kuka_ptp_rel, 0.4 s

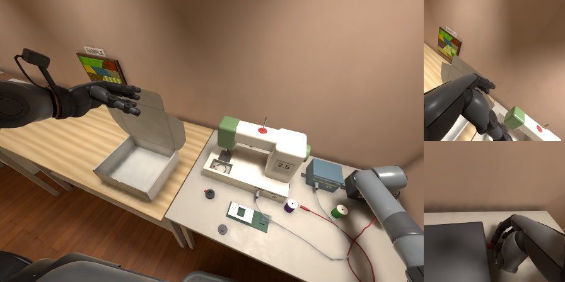R joints 25 42 -21 53 24 -84 144, 531 -588 31, 31 -2 -95, -72 -66 -22, 0, tips 12 45 105, 25 55 111, 6 45 63, -14 43 56. L joints -31 65 47 127 -87 52 -111, 451 289 477, 40 -78 -47, -84 -52 15, 96, tips 17 13 122, 29 -106 123, 6 -107 125, -18 -107 121. Torso joints 727. Base. Camera 126 15 722, 67 14 -73, 21 -98 0

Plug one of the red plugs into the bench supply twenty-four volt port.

R: PTP_REL {A1 0.04, A2 0.14, A3 0.10, A4 -0.74, A5 0.13, A6 0.63, A7 -0.48}
R: GRIP(0.1)
L: PTP_REL {A1 -0.01, A2 0.06, A3 0.03, A4 0.10, A5 -0.07, A6 -0.01, A7 0.15}
SET_base({forward 0.0, left 0.0, turn_left 0.05})
